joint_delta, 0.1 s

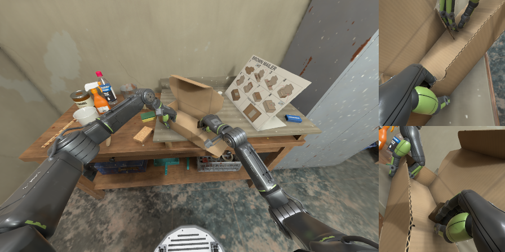R joints 23 20 -24 107 21 -49 8, 575 -98 110, 49 22 -84, 77 35 54, 3, tips 15 38 124, 21 56 125, 4 56 125, -13 57 121, -28 59 109. L joints 71 21 -66 60 80 -68 -26, 608 84 97, -6 9 -99, -51 85 11, 0, tips 17 -40 124, 17 -52 124, 4 -49 123, -12 -46 119, -28 -51 109. Torso joints 379. Base. Head -2 44. Camera 99 -5 582, 72 -3 -69, -4 -100 0

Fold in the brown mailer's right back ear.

R499412494482313454590501t500499500i500500500m500501500r500500500l500500500 L489497493489494506494500t502466483i503516493m500504498r500499500l500500500 T499 B500500500
